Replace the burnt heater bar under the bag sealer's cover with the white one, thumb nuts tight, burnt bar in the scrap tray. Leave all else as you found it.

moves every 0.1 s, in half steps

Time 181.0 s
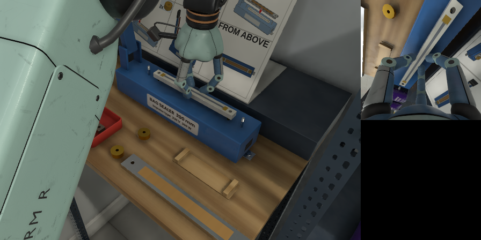C544 R511607387498600497564504576022t500480647i516510646m485510646e484515312

R499506498
R499504498
R500502500
hold
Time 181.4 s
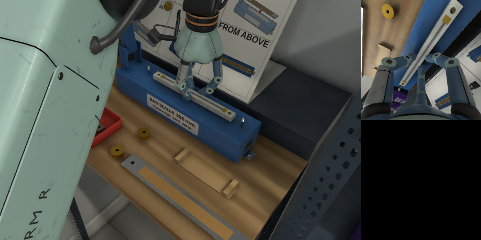C544 R511608387498600497564504576022t500480647i516510646m485510646e484515312

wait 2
R500502500
R500504500
R500506500
R500508500i498498499m502497498
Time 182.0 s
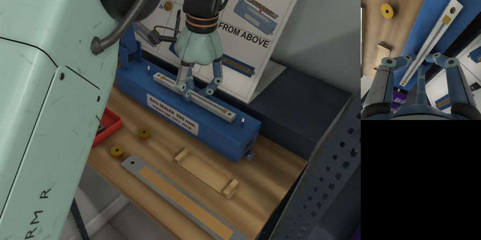C544 R511609387498600497564504576022t500480647i516510646m485510646e484516312

Rt500502499i500499500m499499499
Rt500497499i504502500m495502500
Rt500493500i507503501m492503501
Rt500493500i508503501m492503501
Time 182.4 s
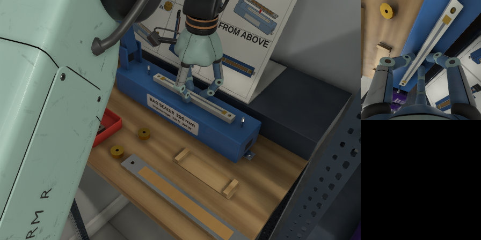C544 R511609387498600497564504576028t500477646i519512646m481512646e484516313

hold
Ri503501500
hold
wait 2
R500482500
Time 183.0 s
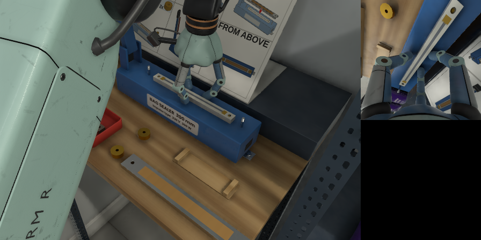C544 R511609387498600497564504576039t500472647i524514646m476514647e484516313

R501466492t500494500i505503500m495503500
R497472460t500488500i510506500m490506500
R496486425
R495496405502500499500
